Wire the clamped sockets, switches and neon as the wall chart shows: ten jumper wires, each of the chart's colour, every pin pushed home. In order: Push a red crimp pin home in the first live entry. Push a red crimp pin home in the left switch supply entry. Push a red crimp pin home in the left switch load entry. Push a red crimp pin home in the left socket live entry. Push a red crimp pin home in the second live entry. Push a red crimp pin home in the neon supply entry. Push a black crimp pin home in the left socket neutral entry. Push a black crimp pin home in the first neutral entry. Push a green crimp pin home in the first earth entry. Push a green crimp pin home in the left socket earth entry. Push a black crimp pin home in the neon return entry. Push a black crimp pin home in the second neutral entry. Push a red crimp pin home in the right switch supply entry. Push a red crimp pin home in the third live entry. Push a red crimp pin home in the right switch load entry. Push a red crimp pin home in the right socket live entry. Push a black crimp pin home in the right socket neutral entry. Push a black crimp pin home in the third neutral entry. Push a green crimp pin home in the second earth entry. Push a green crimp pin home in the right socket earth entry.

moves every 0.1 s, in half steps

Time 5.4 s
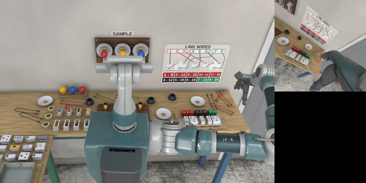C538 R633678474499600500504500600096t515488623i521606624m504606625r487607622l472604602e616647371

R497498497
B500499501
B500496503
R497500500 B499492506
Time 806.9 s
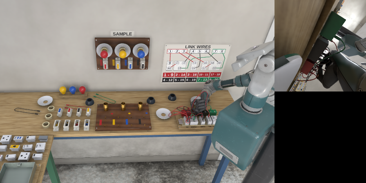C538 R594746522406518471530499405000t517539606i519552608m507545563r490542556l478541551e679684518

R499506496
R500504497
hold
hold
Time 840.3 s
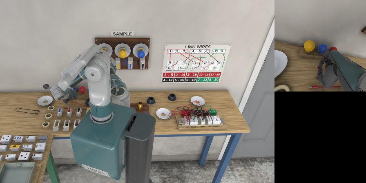C538 R401758549488598516541490591000t517538606i520553608m507545565r490542557l478541553e465667523

hold
Rm500500498r499501499l500500499
hold
hold
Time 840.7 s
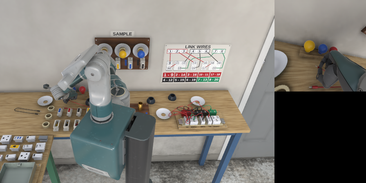C538 R401758549488598516541490591000t517538606i519553608m507545563r490543557l478541552e465667523

hold
R503506497
R503514497
R501522499
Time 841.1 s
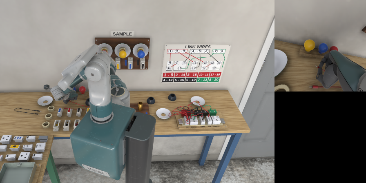C538 R401759548488598516541490591000t517538606i519553608m507545563r489543557l478541552e465667523

R501526499
R501522499
R500514497
R501506496
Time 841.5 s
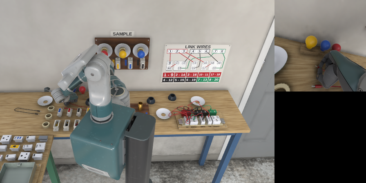C538 R401764549488598516541490591000t517538606i519553608m507545563r489543557l478541552e463670522

hold
hold
R501498499
hold
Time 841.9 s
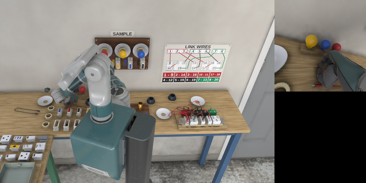C538 R401765548488598516541490591000t517538606i519553608m507545563r489543557l478541552e463670522

hold
Rt502510495i501491495
Rt501503499i501497499
Rt500499500i498500500
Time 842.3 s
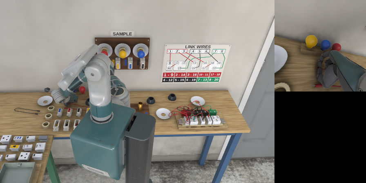C538 R401764548488598516541490591000t518537607i524552608m507545563r489543557l478541552e463670522

Rt500499499i495502500
Rt500498499i498502499
Rt500497500i499503500
Rt500493502i499509500m500499502r500499502l500500501
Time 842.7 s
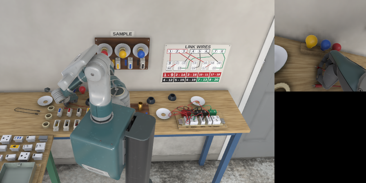C538 R401765549488598516541490591000t517536606i519554608m507545563r489543557l478541552e463670522

Rt500495501m500499506r500498504
Rt500495501m500500507r500500504l501498505
Rt500497500m500500506r500500504l501499503
R500498497t500497500m500500506r500500503
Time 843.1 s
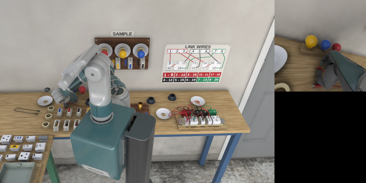C538 R401764549488598516541490591008t517530606i518563608m507544570r490542561l478540555e463670522

R503490497500500497500l500500502
R506478500497500492500r500500502
R510468501493502482500t500501500r500500502
R511466500487504473500t500502500l500500502
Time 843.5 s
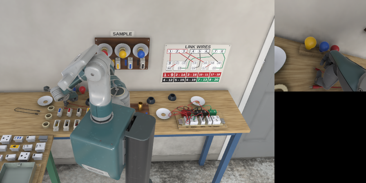C538 R402761549495599514540489591010t517529606i518563608m507544574r490542564l478540557e463668522

R510468496484504465500t500502500r500499501
R511472494484504462500l501500501
R508476494484504465500r500499501e459492485
R508482497487504470500l501499501
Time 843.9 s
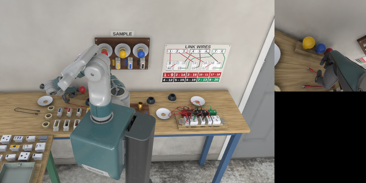C538 R405755548521598502540490591008t517531606i518563608m507544574r490541565l478540559e457666520

R507488496490502479500
R507492496493502484500
hold
R501498496
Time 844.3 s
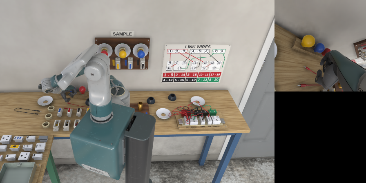C538 R406753548532595496541490591008t517531606i518563608m507544574r490540566l479539560e453666519

hold
hold
hold
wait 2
R499504499504494510500t500501500i500499499
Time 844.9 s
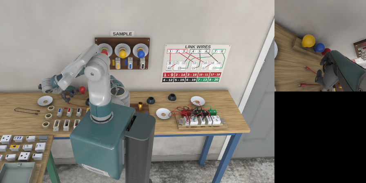C538 R406754547531595497540490591008t517531606i518563608m507544574r490540566l479539560e452666519

R497510497509488520500t500504499i500495498l500500499
R497516497513482530500t500502500i500498500l501500500
R494522497514480537500t501505498i501496498m500500499r500500499l500500499e557514519
R491528497513478541500t500500501i500501501m500500501r500500501l500500501e558522518
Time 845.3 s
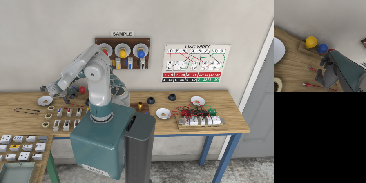C538 R404758548509599508530490595002t518535605i519559607m507544573r490540565l479539559e461666522

R491530497513478541500
R493528496509482534500r500500501
R496526496506488523500t500499500
R499520499503494511500
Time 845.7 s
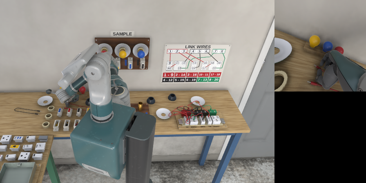C538 R402764548487598514521489597004t517533607i518561608m507544575r490540566l478539560e469669524

R500512497
R501506499500498503500
hold
Rt501498502
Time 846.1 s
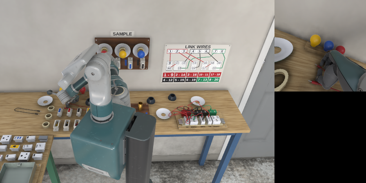C538 R401765548484598513520490597003t517534605i518561608m507544575r490540566l478539560e470670524

hold
R503502500t500501502i500497500
R503500500t500504502i500495500
R503498500t500504501i500495500
R503500500501502499500i501495500
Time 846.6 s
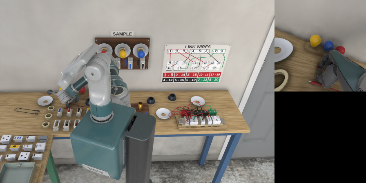C538 R401765548485598513520490597000t518538606i518556608m507544575r490540566l478539560e470670524

Ri501495499
Rt500496500i500499499
Rt501507495i502491494m500500498r500500498l500500498
Rt502516489i503484488m500500497r500500497l501500497
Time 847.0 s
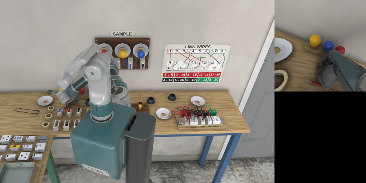C538 R401765548485598514521490597000t518537605i521553607m507544574r490540565l478539559e470670524

Rt502515491i502486490m500500497r500500497
R501494499t502516491i501485490m500500497r500500497l501501497
R501488499t502515492i502485491m500500497r500500497
R500478497t502512494i502488493m500500497r500500497l501500498
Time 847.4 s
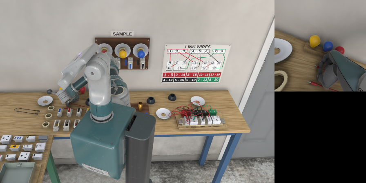C538 R402764548485598514521490597000t517538606i520553607m507544570r490540562l479540556e470670524

R501472496i502487492m500500497r500500497l500500498
R501470496t502513493m500500497l500500498
R500472497m500500497r500501497l500500498
R501482499
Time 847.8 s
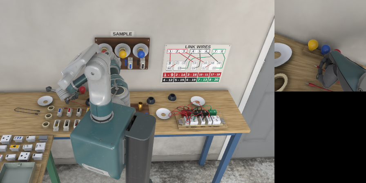C538 R401758548485598514521490597000t517538606i519552608m507544566r490541558l479540553e473667525

Rm500500497r500501498l500501498
hold
hold
Rm500501499r500501499l500501499
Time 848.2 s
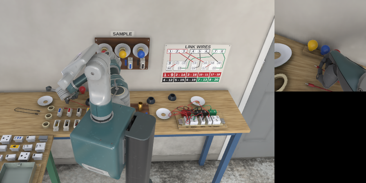C538 R402758548485598514521490597000t517538606i519552608m507544563r490541557l478541551e473667525

hold
hold
hold
hold
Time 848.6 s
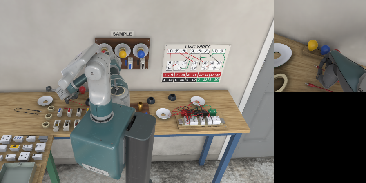C538 R402758548485598514521490597000t517538606i519552608m507545563r490542556l478541551e473667525

hold
hold
hold
hold
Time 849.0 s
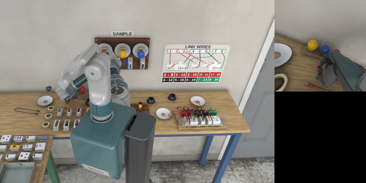C538 R402758548485598514521490597000t517538606i519552608m507545563r490542556l478541551e473667525

hold
hold
hold
hold
hold
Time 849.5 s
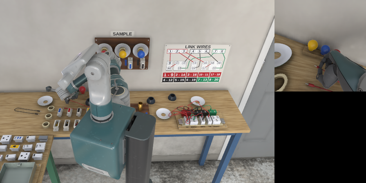C538 R402758548485598514521490597000t517538606i519552608m507545563r490542556l478541551e473667525

hold
hold
hold
hold
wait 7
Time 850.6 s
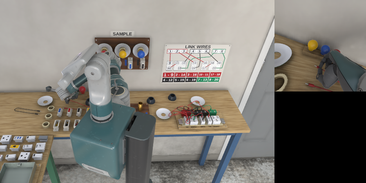C538 R402758548485598514521490597000t517538606i519552608m507545563r490542556l478541551e473667525

hold
hold
hold
hold
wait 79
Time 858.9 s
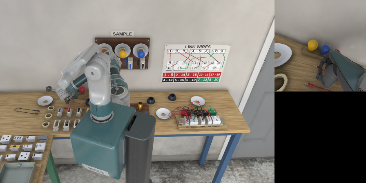C538 R402758548485598514521490597000t517538606i519552608m507545563r490542556l478541551e473667525

hold
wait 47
R510476499499502501500
R521452498497508500500
R535428501496514499500
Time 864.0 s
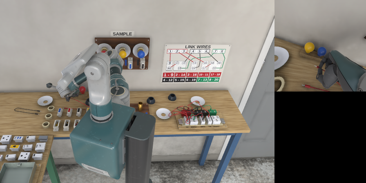C538 R404752548486598513525491597000t517538606i519552608m507545563r490542556l478541551e476665525

R544414501493518499500
R551400505493526499500t502516490i503485489r499501499
R557392508490532499500t503519488i504482487
R554384508489538497500t503521486i504480485
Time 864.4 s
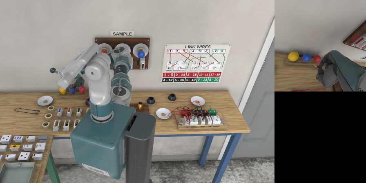C538 R415730550488599509543497590000t517538606i519552608m507545563r490543556l478542551e489661526

R547380507489542497500t504524483i505478482
R531376503490544496500t505526480i506476479e500468497
R518378498491546494500t505527479i506475478
R506394491493542496500
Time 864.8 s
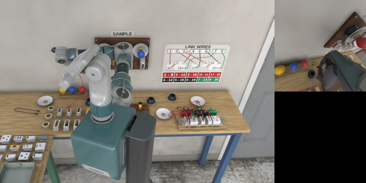C538 R421705551493600505569501572000t517538606i519552608m507545563r489543556l478542551e491655526

R497420486494538497500i506475477e463452495
R493432484496534499500e462424488
R494434475496540499500i506475478e460402478
R495434456493554501500t504523483i505478482m500501499r500501499l500501499e459398468
